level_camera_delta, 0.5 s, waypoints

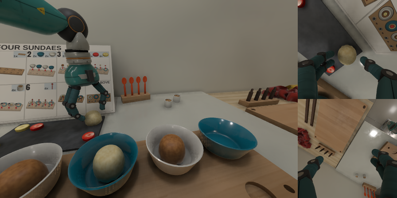R 452 -125 181, 12 97 23, -72 25 -65, 112, tips 0 -65 145, 12 64 147, -12 63 147. L -189 167 312, 1 100 0, 53 -1 85, 59, tips 0 39 146, 12 -38 147, -12 -38 147. Base. Head -13 22. Camera 221, 0 37 93, 100 0 0

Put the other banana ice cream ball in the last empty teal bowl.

R500500500500500500501t500500500i500500500m500500500 L501509500500500500499t500498500i500502500m500502500 E500500
